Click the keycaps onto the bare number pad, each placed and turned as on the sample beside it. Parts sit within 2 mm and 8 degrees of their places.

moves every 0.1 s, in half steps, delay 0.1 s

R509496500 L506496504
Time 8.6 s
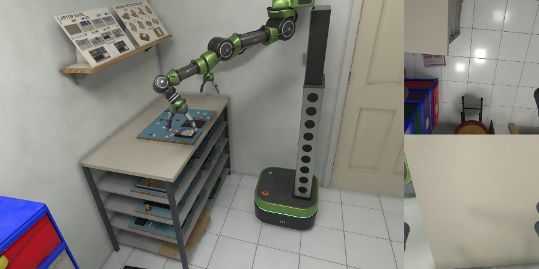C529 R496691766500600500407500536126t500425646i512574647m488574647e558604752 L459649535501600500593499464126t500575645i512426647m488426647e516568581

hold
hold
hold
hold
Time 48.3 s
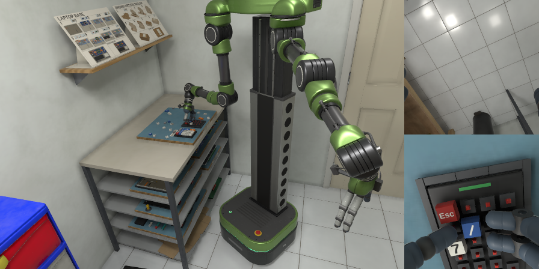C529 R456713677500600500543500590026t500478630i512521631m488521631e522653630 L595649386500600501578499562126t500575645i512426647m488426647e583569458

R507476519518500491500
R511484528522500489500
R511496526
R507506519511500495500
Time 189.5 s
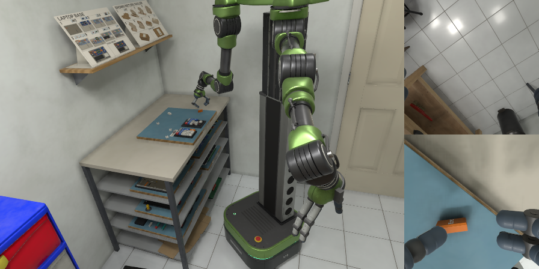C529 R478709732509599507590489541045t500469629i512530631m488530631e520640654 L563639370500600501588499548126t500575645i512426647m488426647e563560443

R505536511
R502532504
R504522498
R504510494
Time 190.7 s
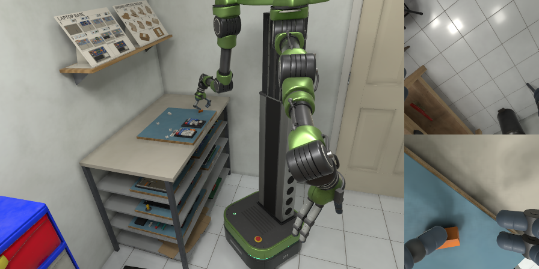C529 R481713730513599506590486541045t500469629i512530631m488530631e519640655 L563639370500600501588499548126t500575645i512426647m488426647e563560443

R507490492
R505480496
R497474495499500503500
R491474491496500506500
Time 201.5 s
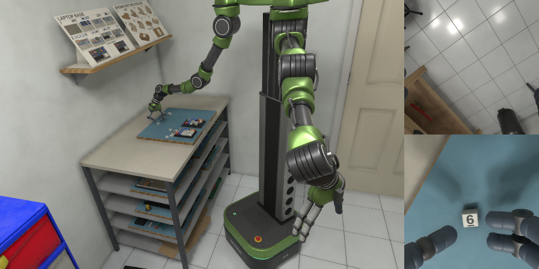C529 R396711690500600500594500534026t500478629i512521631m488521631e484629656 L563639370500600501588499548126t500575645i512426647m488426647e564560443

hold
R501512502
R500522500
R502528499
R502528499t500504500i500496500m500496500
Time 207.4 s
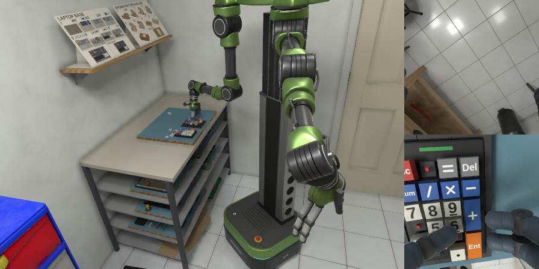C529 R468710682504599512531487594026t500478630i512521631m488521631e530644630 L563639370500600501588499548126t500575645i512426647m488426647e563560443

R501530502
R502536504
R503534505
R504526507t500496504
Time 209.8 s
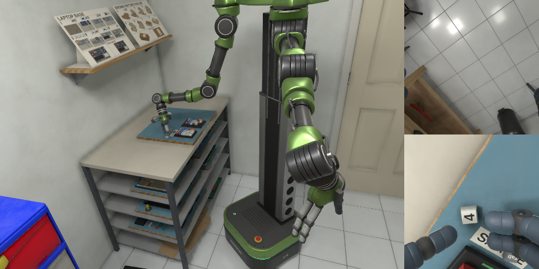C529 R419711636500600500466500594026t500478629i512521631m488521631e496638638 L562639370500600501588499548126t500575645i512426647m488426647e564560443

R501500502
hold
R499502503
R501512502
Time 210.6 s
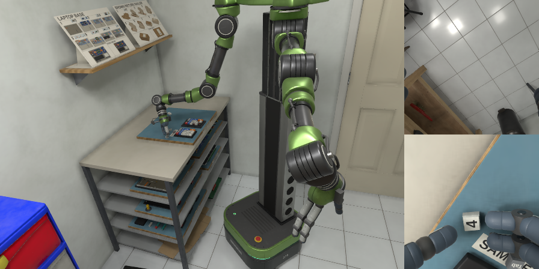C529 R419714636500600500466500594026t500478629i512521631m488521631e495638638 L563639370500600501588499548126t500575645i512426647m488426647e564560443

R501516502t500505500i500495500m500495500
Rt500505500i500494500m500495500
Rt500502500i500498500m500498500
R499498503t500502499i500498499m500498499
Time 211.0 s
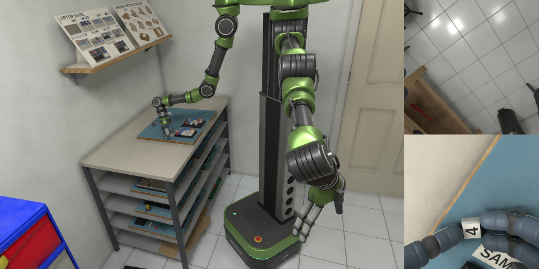C529 R419717636500600500466500594015t500484629i512515631m488516631e495637638 L563639370500600501588499548126t500575645i512426647m488426647e564560443

R499496503t500503498i500498498
R501490502i500497498m500497499
R502484504
R504468505500504500500
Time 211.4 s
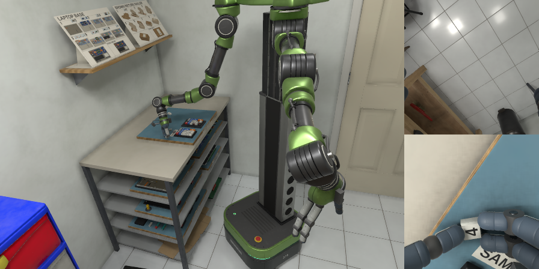C529 R419716636500600500466500594012t500485629i512514630m488515630e495637638 L563639370500600501588499548126t500575645i512426647m488426647e564560443

R509454509500510500500
R521450516500528500500
R536460527499548498500
R552476542499574498500
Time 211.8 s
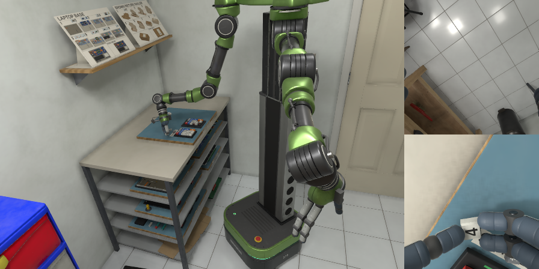C529 R420711637500600500471500596012t500485629i512514630m488514631e498639637 L563639370500600501588499548126t500575645i512426647m488426647e564560443

R565488551500594500500
R573496558500606500500
R578498560500612500500
R578498560498614501500
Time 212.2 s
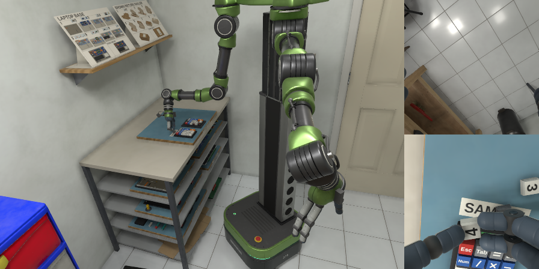C529 R429708643500600500515499599012t500485629i512514630m488514631e513642636 L563639370500600501588499548126t500575645i512426647m488426647e564560443

R578500560500614500500
R578500560500614500500
R576500561501614502500
R576500561501614502500
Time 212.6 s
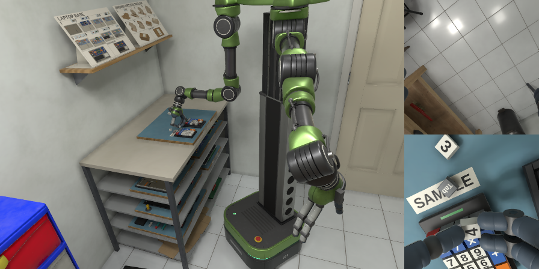C529 R443708654501600500576500565012t500485629i512514630m488514631e535643628 L563639370500600501588499548126t500575645i512426647m488426647e564560443

R576500561501614502500
R578500560502614499500
R576502559502612499500
R566506552502598499500
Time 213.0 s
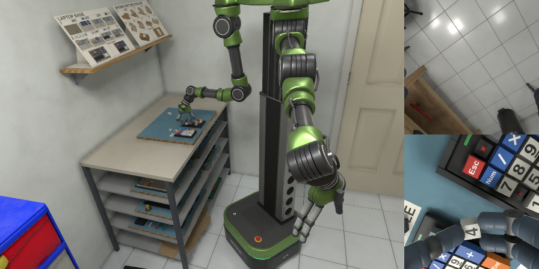C529 R453707661500600499599500516012t500485629i512514630m488514631e544642622 L563639370500600501588499548126t500575645i512426647m488426647e563560443

R553510545503580501500
R535510530503550501500
R520506517502526499500
R508502507500510500500
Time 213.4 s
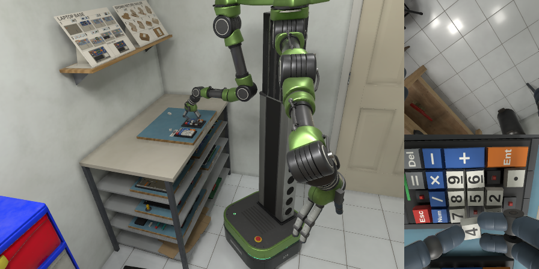C529 R462708668500600500595500469012t500485629i512514630m488514631e550640617 L563639370500600501588499548126t500575645i512426647m488426647e563560443

Rt500502500i500498500m500497498
hold
hold
R501506502500506500500
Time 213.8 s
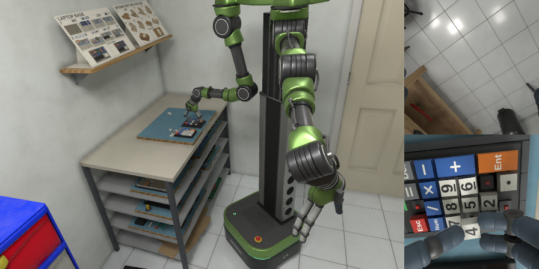C529 R463709669500600500594500465012t500485629i512514631m488514630e551639616 L563639370500600501588499548126t500575645i512426647m488426647e563560443

R501510502500510500500
R503514501500510500500
R503512501
R502510504
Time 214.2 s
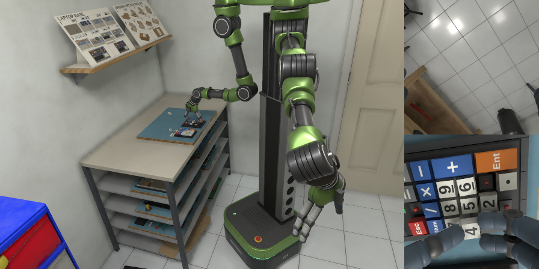C529 R463710669500600500592500461012t500485629i512513631m488514630e551639616 L563639370500600501588499548126t500575645i512426647m488426647e563560443

hold
Rt500501500i500499500m500499500
R501502502t500499500i500501500m500501500
Rt500498500i500502500m500502500
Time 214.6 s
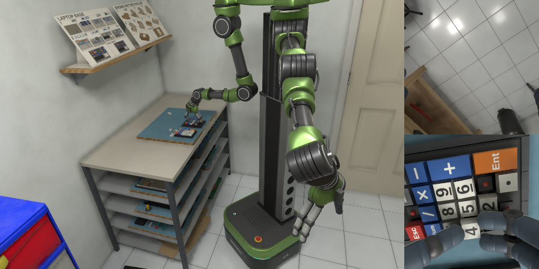C529 R464711669500600500592500460012t500485630i512514631m488514630e551639616 L563639370500600501588499548126t500575645i512426647m488426647e563560443

R501500502t500496500i500504500m500504500
Rt500495500i500505500m500505500
Rt500495500i500506500m500505500
hold
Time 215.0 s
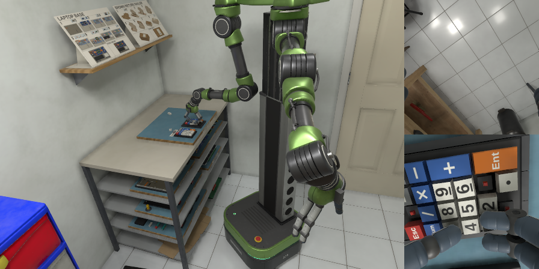C529 R463711669500600500592500460019t500481630i512517631m488517630e551639616 L563639370500600501588499548126t500575645i512426647m488426647e563560443

hold
Rm500501500
R501500502499500498500
R504494503496500493500
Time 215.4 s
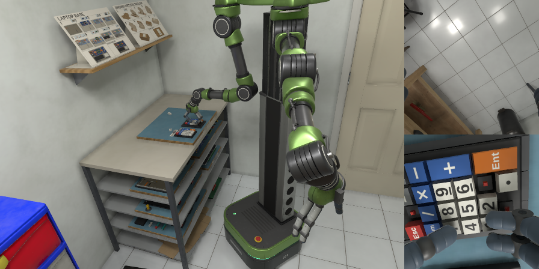C529 R464711669500600500592500460026t500478630i512521631m488521631e551639616 L563639370500600501588499548126t500575645i512426647m488426647e563560443

R505488502494500487500
R517486498493500481500
R526490494491500478500
R525500492
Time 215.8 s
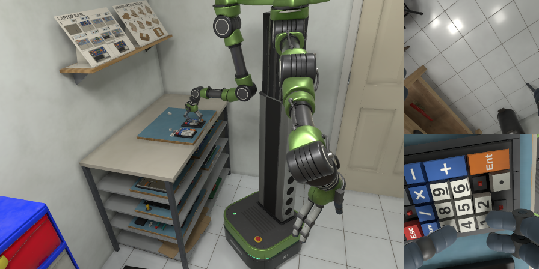C529 R465709668507600497591493460026t500478630i512521631m488521631e549640618 L563639370500600501588499548126t500575645i512426647m488426647e563560443

R518506496495500489500
R508516498
R503524501
R501530502
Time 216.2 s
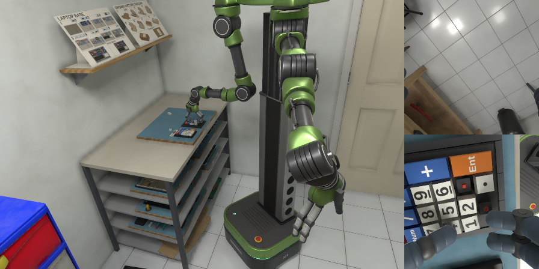C529 R468710667513599495591486460026t500478629i512521631m488521631e549640618 L563639370500600501588499548126t500575645i512426647m488426647e563560443

R503536501
R504534500
R506526499t500495504
R508506498t500493506
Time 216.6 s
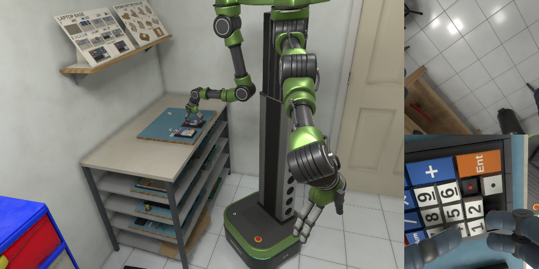C529 R467712668511599496591488460021t500483624i512521631m488521631e548640619 L563639370500600501588499548126t500575645i512426647m488426647e563560443

R510486497t500491508
R505476497500500500500t500491508
R495474498503498505500t500492507
R469480495505492511500t500494504
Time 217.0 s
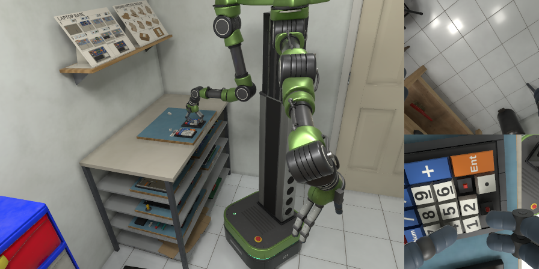C529 R467710667512599495591487460028t500476631i512521631m488521631e549640618 L563639370500600501588499548126t500575645i512426647m488426647e563560443

R445486491507484514500t500501499
R414494489503476512500t500504497
R390498485502470508500
R372502485499468503500t500503498
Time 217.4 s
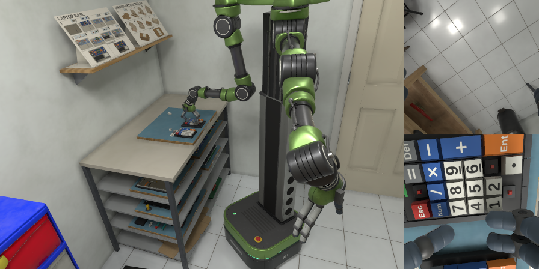C529 R458708666506600499595494468028t500476631i512521631m488521631e548641620 L563639370500600501588499548126t500575645i512426647m488426647e563560443

R366502481498466501500
R366502481497466504500
R369502482499466507500
R385510483500470509500
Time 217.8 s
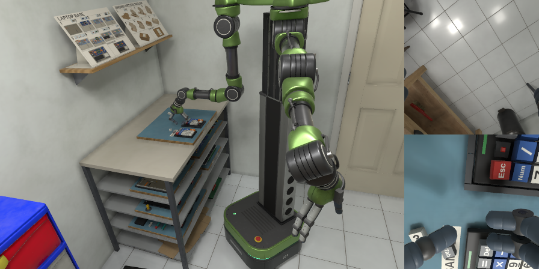C529 R437708663505600500599495486026t500478630i512521631m488521631e534643629 L562639370500600501588499548126t500575645i512426647m488426647e563560443

R406518486500476509500
R443518492499484507500
R470512497
hold
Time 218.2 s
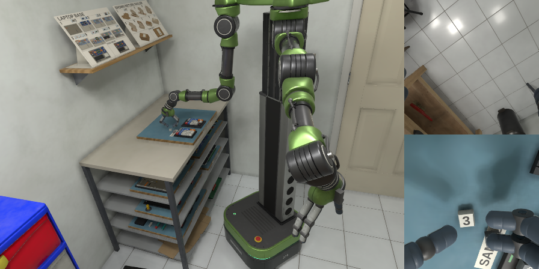C529 R423711661501600500600499499026t500478630i512521631m488521631e522643634 L563639370500600501588499548126t500575645i512426647m488426647e564560443

hold
hold
R501512502
R501524502
R501532502
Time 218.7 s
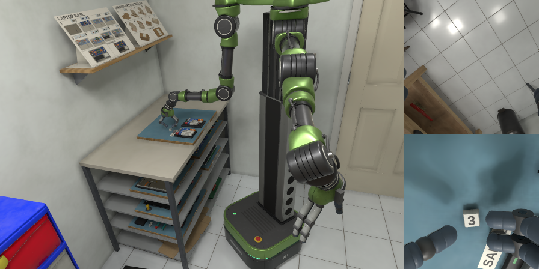C529 R422711660500600500600500500026t500478630i512521631m488521631e521643634 L563639370500600501588499548126t500575645i512426647m488426647e564560443

R501530502t500504500i500495499m500496500
R501522502t500505500i500494499m500495500
R501514502t500505500m500495500
R501508502t500505500i500495500m500495500
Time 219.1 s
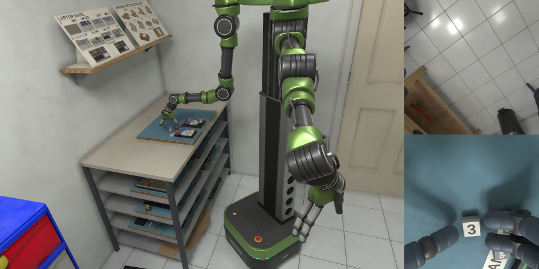C529 R422716660500600500600500500020t500481630i512518631m488518631e520643634 L563639370500600501588499548126t500575645i512426647m488426647e564560443

Rt500503500i500498500m500498500
R501500502t500502498m500498499
R501496502t500503498i500498499m500498499
R501492502i500497499
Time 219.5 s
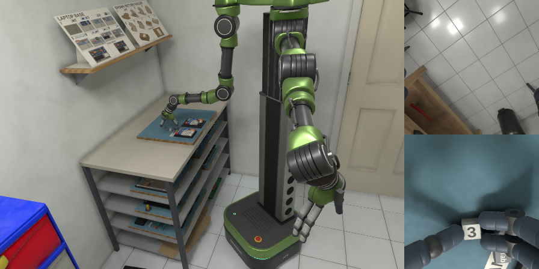C529 R422717660500600500600500500013t500485630i512515631m488515631e520643634 L563639370500600501588499548126t500575645i512426647m488426647e564560443

R502484504500498500500m500498499
R506468504500494500500
R515454508500490500500
R537452516500474500500
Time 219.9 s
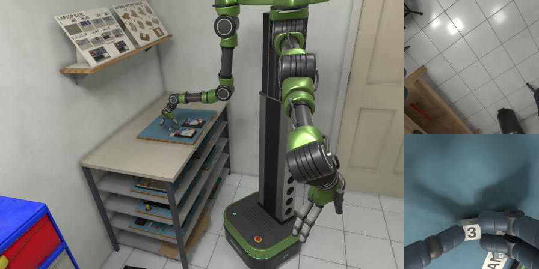C529 R422715660500600500600500501012t500485629i512514630m488514630e520643634 L563639370500600501588499548126t500575645i512426647m488426647e564560443

R563460525500458500500
R597476535499434498500
R619486544500416500500
R635496548498404501500
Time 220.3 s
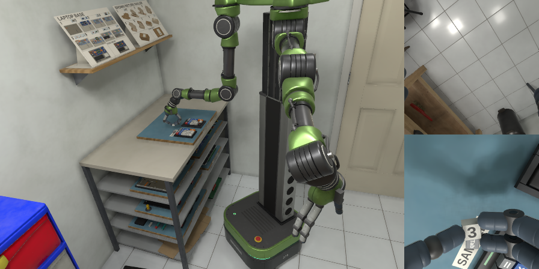C529 R430708663500600500598499520012t500485629i512514630m488514630e526644632 L563639370500600501588499548126t500575645i512426647m488426647e564560443

R640498550498398501500
R643500550498396501500
R640500550500398500500
R626506543499410498500
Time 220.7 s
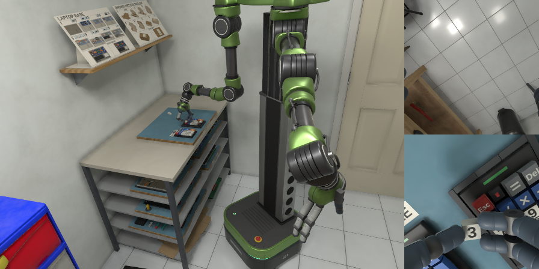C529 R452707670500600501575500567012t500485629i512514630m488514630e532643628 L563639370500600501588499548126t500575645i512426647m488426647e564560443

R604510536499426498500
R568510525499452498500
R538508515
hold
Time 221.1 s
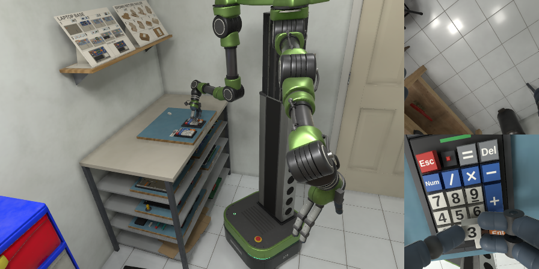C529 R469708676499600500539500592012t500485629i512514630m488514630e532643627 L563639370500600501588499548126t500575645i512426647m488426647e563560443

hold
hold
R499500503499500498500
hold
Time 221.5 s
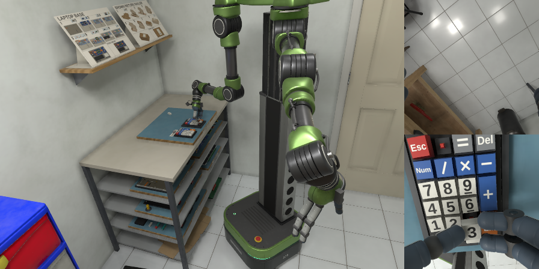C529 R471709676500600500536500593012t500485629i512514630m488514630e532643627 L563639370500600501588499548126t500575645i512426647m488426647e563560443

hold
R501506502500502500500
R502510504500504500500
R502514504t500501500i500497498
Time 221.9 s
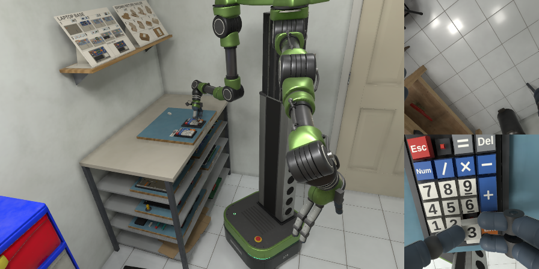C529 R471709676500600500536500593012t500485629i512514630m488514630e531643627 L563639370500600501588499548126t500575645i512426647m488426647e563560443

R502512504
R501510502
R501506502i500498499
Rt500501500i500499500m500499500
